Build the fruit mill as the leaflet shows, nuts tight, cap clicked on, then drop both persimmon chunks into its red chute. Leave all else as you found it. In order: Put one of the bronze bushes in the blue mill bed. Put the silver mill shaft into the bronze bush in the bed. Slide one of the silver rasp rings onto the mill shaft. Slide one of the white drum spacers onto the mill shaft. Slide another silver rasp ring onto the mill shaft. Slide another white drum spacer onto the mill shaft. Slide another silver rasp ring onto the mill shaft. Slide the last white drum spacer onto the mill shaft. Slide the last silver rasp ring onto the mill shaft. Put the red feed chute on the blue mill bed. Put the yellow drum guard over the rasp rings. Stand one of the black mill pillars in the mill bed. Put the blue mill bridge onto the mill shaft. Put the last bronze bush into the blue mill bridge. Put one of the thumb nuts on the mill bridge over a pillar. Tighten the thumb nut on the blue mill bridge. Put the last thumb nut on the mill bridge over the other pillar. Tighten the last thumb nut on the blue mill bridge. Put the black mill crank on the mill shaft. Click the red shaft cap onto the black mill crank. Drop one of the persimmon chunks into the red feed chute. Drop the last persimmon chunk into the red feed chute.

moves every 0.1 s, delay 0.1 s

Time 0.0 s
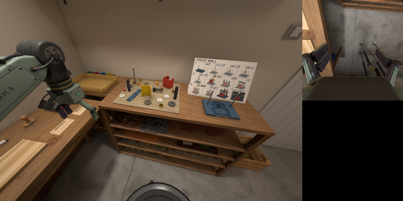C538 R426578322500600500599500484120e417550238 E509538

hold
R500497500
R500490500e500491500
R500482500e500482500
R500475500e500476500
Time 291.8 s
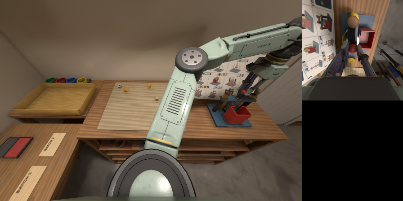C548 R618584341500600499502499400023e531544325 E500549

hold
hold
hold
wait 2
R498490501
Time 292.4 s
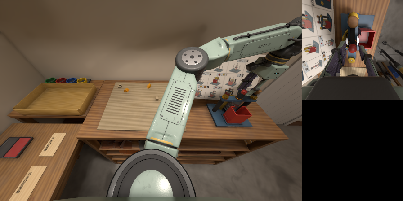C548 R618584341500600500502500400037e531544325 E500549

R494481503
R480480510501497500500
R464488518500494500503e467490507
R453499523500491500500
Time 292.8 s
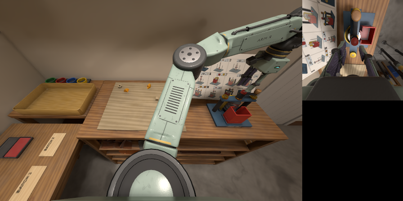C548 R612577344500600501505501400037e529541325 E500549

R450508524500489500500
R449515525500488501500
R451516524499489501500e455505507
R449516525499488500500e454504504
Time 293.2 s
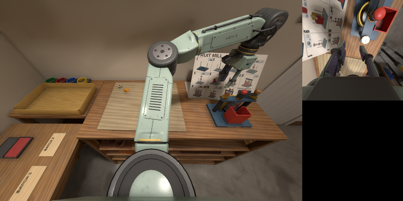C548 R591581354500600501520501402040e509541330 E500549

R450515524499488500503e456504501
R451515524500489500500
R451515524500489501504
R449516525500488501500e462508497
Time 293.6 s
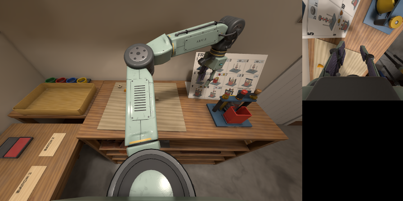C548 R571587364501600500536500407044e490543331 E500549

R450516524500488500500e464506495
R451516524500488500500e465507493
R450515524500488500503e468508493
R451515524500488501500e472508493
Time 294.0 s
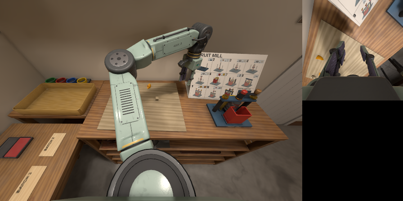C548 R550594375501600500552500415045e474547329 E500549

R449516525500488501500e473508492
R450516525500489500500e475509492
R450515524500489500500e477509492
R449516525500488500500e480508493
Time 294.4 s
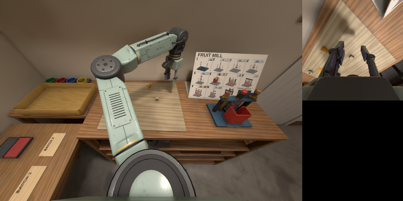C548 R529600385500600500566500424047e463550326 E500549

R451516524500488500504
R451515524500488501500
R450516524501488501500
R454517522501491500500e489509496
